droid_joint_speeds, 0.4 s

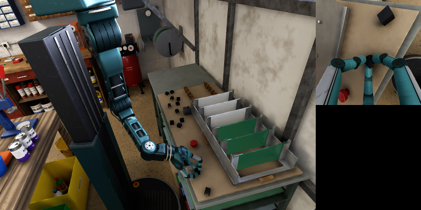R joints 57 -17 92 82 -56 82, 367 -148 38, 57 1 -82, -82 0 -57, 18, tips 0 -15 151, 16 9 152, -16 9 152. Torso joints 829. Base. Camera 307 -666 766, -10 82 -57, 99 3 -14

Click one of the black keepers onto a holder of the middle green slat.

[0.00, -0.03, 0.10, -0.05, -0.01, 0.09, 1.00, 0.000, 0.007, -0.003, -0.012, -0.005, -0.007, 0.009, -0.005, -0.004, 0.000, 0.000, 0.000, 0.000]
